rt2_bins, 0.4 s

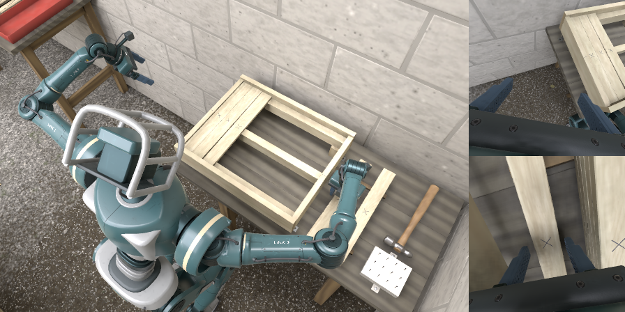R 517 -421 56, 0 0 -100, -2 -100 0, 59. L 420 390 302, 51 -28 -81, -49 -87 -1, 110. Base. Camera -117 -489 1287, 38 34 -86, 60 -79 -5

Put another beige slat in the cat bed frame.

0 128 128 114 128 128 128 118 128 128 128 128 128 128 0 128 128 128
